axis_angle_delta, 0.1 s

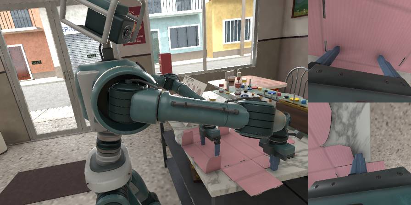R 579 -204 18, 3 1 -100, 3 -100 -1, 0. L 429 18 15, 0 0 -100, 3 -100 0, 110. Base. Camera 14 -673 530, 22 93 -30, 96 -26 -11

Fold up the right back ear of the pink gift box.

right position: 0.1 0.0 -0.8; gripper: 0.0
left position: 0.0 0.3 -1.4; rotation: 0.86 0.47 -0.21 0.6; gripper: 11.0
base: 0.0 0.0 0.0
